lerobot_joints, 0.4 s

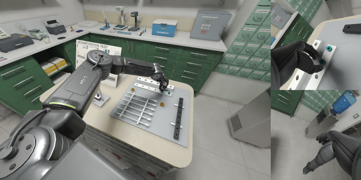R joints 5 124 5 134 83 -64 82, 416 -341 1116, 0 0 -100, 88 -48 0, 81, tips 13 -10 103, 18 89 104, 3 90 105, -11 90 102, -24 88 86. L joints 94 29 -115 75 79 -36 33, 657 118 913, -1 1 -100, -92 39 1, 23, tips 13 -21 104, 20 -57 105, 5 -58 105, -8 -33 56, -18 -33 50. Torso joints 723. Base. Head 29 45. Camera 125 38 1396, 62 35 -71, 49 -87 0
{"right_j1.pos": 4.9, "right_j2.pos": 123.5, "right_j3.pos": 4.9, "right_j4.pos": 133.6, "right_j5.pos": 83.0, "right_j6.pos": -64.4, "right_j7.pos": 82.1, "right_grip.pos": 100, "right_thumb_x.pos": 12.6, "right_thumb_y.pos": -10.4, "right_thumb_z.pos": 103.3, "right_index_x.pos": 17.7, "right_index_y.pos": 89.0, "right_index_z.pos": 104.3, "right_middle_x.pos": 3.3, "right_middle_y.pos": 89.6, "right_middle_z.pos": 105.3, "right_ring_x.pos": -10.5, "right_ring_y.pos": 89.9, "right_ring_z.pos": 102.2, "right_little_x.pos": -23.6, "right_little_y.pos": 87.9, "right_little_z.pos": 85.7, "left_j1.pos": 94.3, "left_j2.pos": 28.6, "left_j3.pos": -115.2, "left_j4.pos": 74.6, "left_j5.pos": 79.5, "left_j6.pos": -35.8, "left_j7.pos": 33.5, "left_grip.pos": 29, "left_thumb_x.pos": 12.7, "left_thumb_y.pos": -21.3, "left_thumb_z.pos": 104.4, "left_index_x.pos": 19.8, "left_index_y.pos": -57.4, "left_index_z.pos": 105.2, "left_middle_x.pos": 5.4, "left_middle_y.pos": -57.5, "left_middle_z.pos": 104.9, "left_ring_x.pos": -8.1, "left_ring_y.pos": -33.5, "left_ring_z.pos": 55.6, "left_little_x.pos": -17.6, "left_little_y.pos": -32.6, "left_little_z.pos": 49.8, "t1.pos": 723.0, "forward.pos": 0.0, "left.pos": 0.0, "turn_left.pos": 0.0, "pan.pos": 29.3, "tilt.pos": 44.7}

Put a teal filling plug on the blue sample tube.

{"right_j1.pos": 5.0, "right_j2.pos": 123.5, "right_j3.pos": 4.8, "right_j4.pos": 133.6, "right_j5.pos": 83.1, "right_j6.pos": -64.4, "right_j7.pos": 81.9, "right_grip.pos": 100, "right_thumb_x.pos": 12.5, "right_thumb_y.pos": -10.3, "right_thumb_z.pos": 103.3, "right_index_x.pos": 17.8, "right_index_y.pos": 89.0, "right_index_z.pos": 104.3, "right_middle_x.pos": 3.3, "right_middle_y.pos": 89.6, "right_middle_z.pos": 105.3, "right_ring_x.pos": -10.6, "right_ring_y.pos": 89.9, "right_ring_z.pos": 102.2, "right_little_x.pos": -23.7, "right_little_y.pos": 87.8, "right_little_z.pos": 85.8, "left_j1.pos": 92.3, "left_j2.pos": 26.8, "left_j3.pos": -116.7, "left_j4.pos": 72.1, "left_j5.pos": 78.6, "left_j6.pos": -32.8, "left_j7.pos": 34.1, "left_grip.pos": 29, "left_thumb_x.pos": 12.8, "left_thumb_y.pos": -22.0, "left_thumb_z.pos": 104.5, "left_index_x.pos": 19.6, "left_index_y.pos": -58.0, "left_index_z.pos": 105.2, "left_middle_x.pos": 5.4, "left_middle_y.pos": -57.0, "left_middle_z.pos": 104.9, "left_ring_x.pos": -8.2, "left_ring_y.pos": -33.6, "left_ring_z.pos": 55.0, "left_little_x.pos": -17.4, "left_little_y.pos": -32.5, "left_little_z.pos": 49.8, "t1.pos": 722.6, "forward.pos": -0.1, "left.pos": 0.0, "turn_left.pos": 0.0, "pan.pos": 29.2, "tilt.pos": 44.7}
